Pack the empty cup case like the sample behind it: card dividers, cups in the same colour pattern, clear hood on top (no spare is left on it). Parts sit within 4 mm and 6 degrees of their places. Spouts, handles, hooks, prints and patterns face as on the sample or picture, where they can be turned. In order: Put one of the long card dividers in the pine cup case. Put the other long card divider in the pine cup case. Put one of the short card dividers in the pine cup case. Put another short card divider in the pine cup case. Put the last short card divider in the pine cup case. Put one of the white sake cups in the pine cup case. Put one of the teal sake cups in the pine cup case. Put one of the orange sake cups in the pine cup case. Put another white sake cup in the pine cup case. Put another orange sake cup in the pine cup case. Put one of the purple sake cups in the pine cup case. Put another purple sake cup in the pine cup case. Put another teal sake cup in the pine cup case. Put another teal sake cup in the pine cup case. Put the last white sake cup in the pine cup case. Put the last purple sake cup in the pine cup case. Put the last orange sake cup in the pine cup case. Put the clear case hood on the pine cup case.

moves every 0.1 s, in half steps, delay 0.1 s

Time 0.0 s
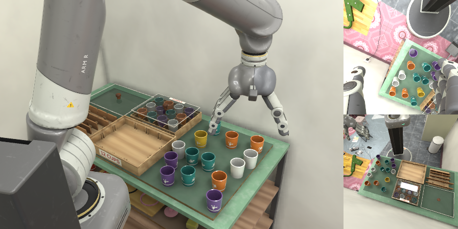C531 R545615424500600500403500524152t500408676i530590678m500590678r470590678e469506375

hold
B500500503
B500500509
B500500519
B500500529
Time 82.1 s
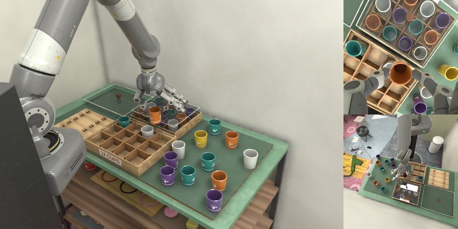C531 R467664537502599514600499491047t500463676i530627655m500534678r470626655e440521468

R402530527500478500500e480508529
R433546517500484502500
R467544508500492502500
R490528503
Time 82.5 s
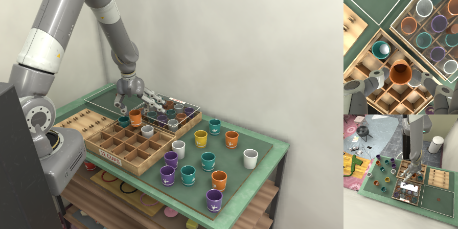C531 R451673541501599514600499503047t500463676i530627655m500534678r470626655e436524475

R498512502
hold
hold
hold
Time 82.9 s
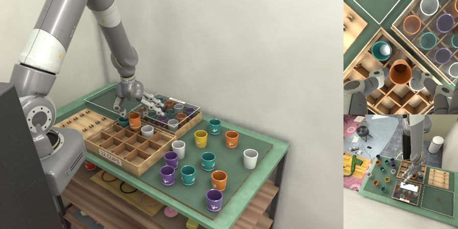C531 R451675541501599514600499503047t500463676i530627655m500534678r470626655e437525476

R500514500
R500530500
R500536502
R500534500
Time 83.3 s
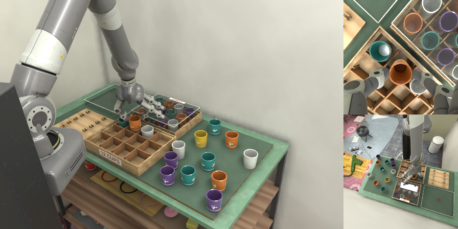C531 R451680541500599514600499503047t500463676i530627655m500534678r470626655e438529479

R500526498
R500518500
R500510500
R500506498
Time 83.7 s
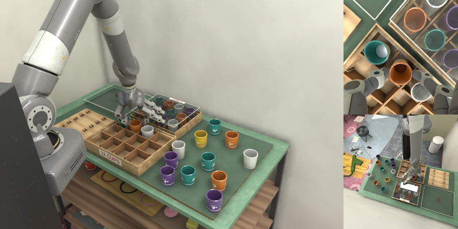C531 R451684541501599514600499503047t500463676i530627655m500534678r470626655e439531482

hold
R500500500
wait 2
R500500500t500501500m500499500
Rt500501500
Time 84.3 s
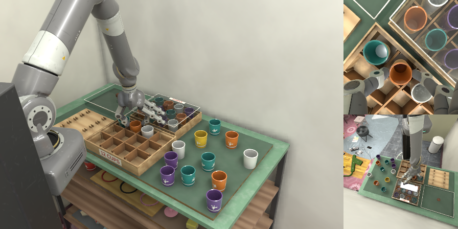C531 R451685541501599514600499503047t500463676i530627655m500534678r470626655e439532482

Rt500499500m500501500
R500498500t500498500m500501500
R500488500t500496500m500502500
R502476498t500495500m500504500
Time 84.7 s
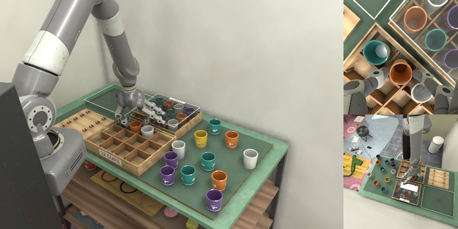C531 R451685541501599514600499503051t500461676i530627655m500536678r470626655e439532482

R509468491t500494500i500499501m500507500r500499501
R524466480498498500500
R553480458494496500500i500498501
R579494438492496501500r500499501
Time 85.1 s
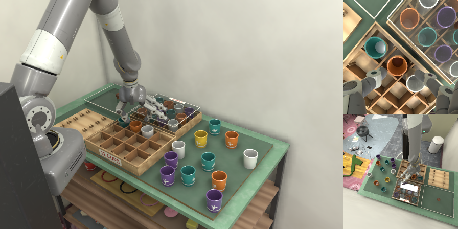C531 R457678536501599512600498505063t500456676i530625656m500542678r470625656e441527475

R594500427492496501500
R598500423492494499500
R596500423492494499500i500503497e552504454
R596500423492496499500i500503497e550508456
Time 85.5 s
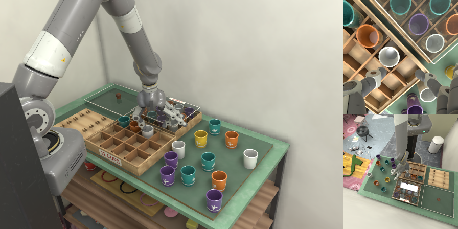C531 R476678521500600507600499508064t500455676i530620661m500543678r470625657e449527468

R596504425492496499500i500503497e541510463
R583508432492496499500i500503497e536514473
R558510452494498498500i500506494e525514484
R532512474496498498500
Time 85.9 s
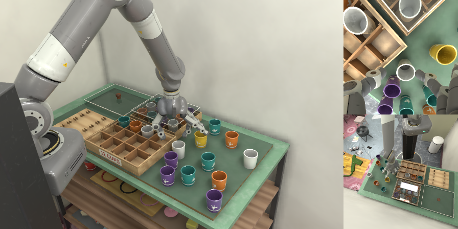C531 R496679505500600501599499512064t500455676i530618663m500543678r470625657e460530458

R513506491
hold
hold
hold
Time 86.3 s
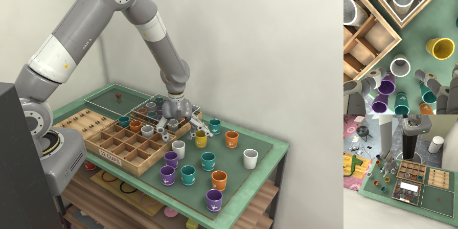C531 R498680503501600500599499512064t500455676i530619662m500543678r470625657e461531458

R500516500
R500532500
R500534500
R500526500
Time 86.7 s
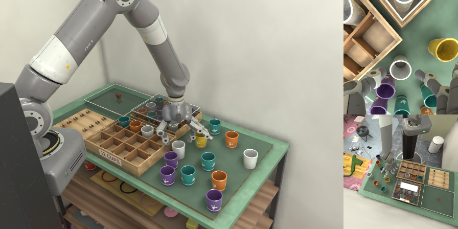C531 R498685503501600500599499512064t500455676i530619662m500543678r470625657e463533460

hold
R500502500
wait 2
Rt500508500i500505496m500490500r500501499
hold
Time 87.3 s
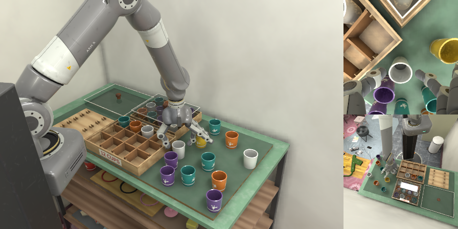C531 R498687503501600500599499512064t500456676i530619662m500543678r470625657e464535461

hold
Ri500504496r500501499
Rt500503499i500504496m500496499
Rt500504499i500504496m500494499
Rt500505499m500492498
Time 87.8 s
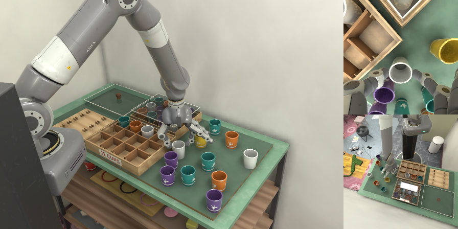C531 R498687503501600500599499512049t500462676i530622659m500535678r470626656e464535461

Rt500506499m500490498
Rt500507499m500489497
Ri500504496m500488497
hold
hold
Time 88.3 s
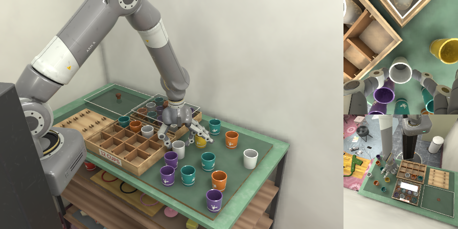C531 R498687503501600500599499512048t500463676i530623658m500533678r470626655e464535461

R500488500
R498470502
R483440507
R465418515
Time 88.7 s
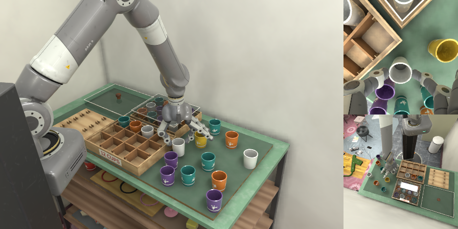C531 R497680504501600501599499512048t500463676i530623658m500533678r470626655e460530459

R431418533
R400434549
R383462555e439468517
R379486557e450484526
